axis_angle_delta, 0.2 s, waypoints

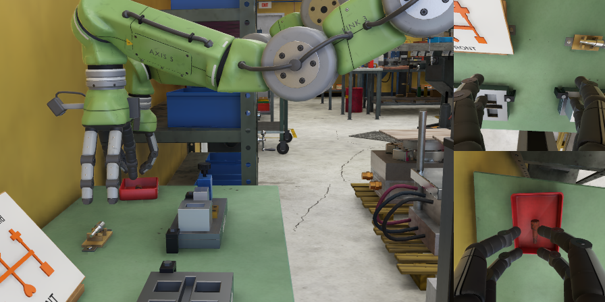R 591 -417 75, 12 -5 -99, -99 -13 -11, 23, tips 18 -19 146, 18 20 147, -18 19 146, -18 -19 146. L 529 68 152, 0 0 -100, 0 -100 0, 126, tips 18 74 147, 18 -74 147, -18 -74 147, -18 74 147. Base. Camera 323 885 353, 3 -98 -18, -100 -3 -2

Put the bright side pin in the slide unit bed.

right position: 0.4 5.1 0.1; rotation: 0.30 0.66 -0.69 2.2; gripper: 2.3; thumb: 0.0 0.0 0.0; index: 0.0 0.1 0.0; middle: 0.0 0.0 0.0; ring: 0.0 0.0 0.0
left position: 0.1 0.0 0.0; rotation: -0.80 -0.60 -0.04 0.1
base: 0.0 0.0 0.0
